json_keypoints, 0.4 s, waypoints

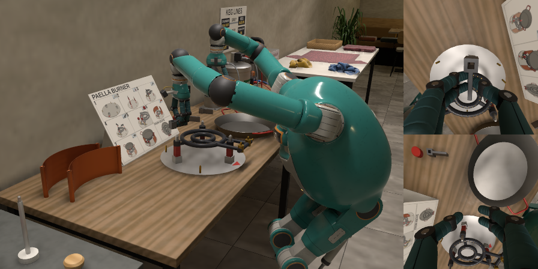R 383 -357 235, -1 -1 -100, -99 12 1, 27, tips 0 -23 145, 12 21 146, -12 21 146. L 540 -21 177, 0 -1 -100, 55 -84 1, 1, tips 0 9 144, 12 -9 146, -12 -9 146. Base. Camera 516 1416 650, -4 -94 -34, -100 4 1
{"right": {"points": [383.6, -356.7, 355.4, 406.1, -360.3, 235.2, 359.6, -354.5, 235.5], "thumb": [0.0, -22.7, 145.2], "index": [11.5, 21.3, 146.4], "middle": [-11.5, 21.2, 146.3]}, "left": {"points": [539.7, -20.3, 296.6, 546.1, -30.1, 176.6, 534.4, -12.1, 176.5], "thumb": [0.0, 9.3, 144.4], "index": [11.5, -9.4, 146.2], "middle": [-11.5, -9.1, 146.1]}, "base": [0.0, 0.0, 0.000]}

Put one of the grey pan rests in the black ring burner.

{"right": {"points": [384.0, -356.8, 355.8, 406.4, -359.8, 235.7, 360.1, -354.4, 236.0], "thumb": [0.0, -22.9, 145.2], "index": [11.5, 21.1, 146.3], "middle": [-11.5, 20.8, 146.2]}, "left": {"points": [525.6, -35.7, 277.9, 530.1, -45.3, 157.9, 520.3, -27.8, 157.8], "thumb": [0.0, -19.8, 125.7], "index": [11.5, 14.1, 133.6], "middle": [-11.5, 13.5, 133.7]}, "base": [0.1, 0.3, 0.000]}
